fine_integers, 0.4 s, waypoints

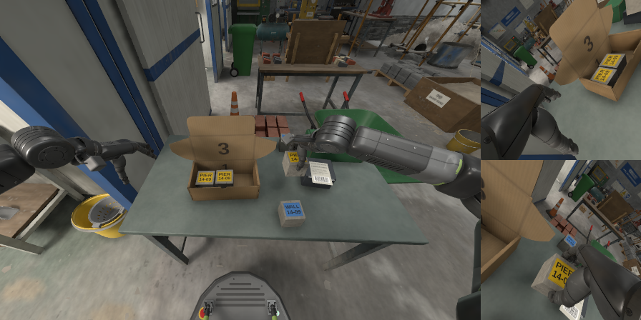R 496 -202 170, 0 0 -100, 100 3 0, 65, tips 15 9 124, 21 89 125, 4 89 125, -13 89 122, -28 86 109. L 440 333 192, 8 -4 -100, -91 41 -9, 96, tips 15 12 123, 21 -104 125, 4 -107 126, -13 -107 122, -28 -105 102. Base. Head 0 45. Camera 95 0 598, 68 0 -73, 0 -100 0
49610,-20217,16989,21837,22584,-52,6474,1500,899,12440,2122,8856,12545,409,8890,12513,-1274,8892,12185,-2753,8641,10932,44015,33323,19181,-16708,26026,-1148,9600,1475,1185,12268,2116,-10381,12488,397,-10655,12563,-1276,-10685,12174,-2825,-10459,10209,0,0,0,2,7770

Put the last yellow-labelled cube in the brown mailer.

49239,-3215,16918,21817,22597,-55,5019,1560,4414,11734,2068,6922,12434,415,7861,12401,-1273,8539,12184,-2620,8531,10946,44013,33436,19125,-16711,26034,-1171,9600,1478,1196,12265,2118,-10566,12465,404,-10636,12507,-1265,-10647,12155,-2790,-10416,10232,0,-10,-1,1,7761
